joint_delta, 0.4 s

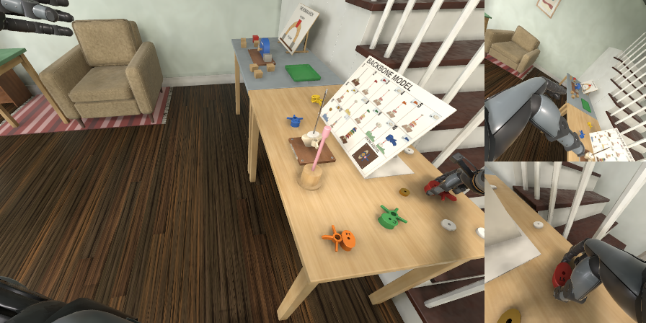R joints 34 48 -5 50 -134 53 -150, 710 -470 781, 17 29 -94, 77 -63 -5, 29, tips 16 14 123, 26 76 125, 6 44 68, -13 40 60. L joints 2 58 61 132 84 -84 94, 433 418 1259, 62 -73 -28, -74 -67 10, 96, tips 17 13 122, 29 -106 123, 6 -107 125, -18 -107 121. Torso joints 570. Base. Head 16 45. Camera 128 22 1327, 68 19 -71, 28 -96 0

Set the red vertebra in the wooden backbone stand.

R498518516552489549529485t503517498i499484497m500500497r500500498 B500500500
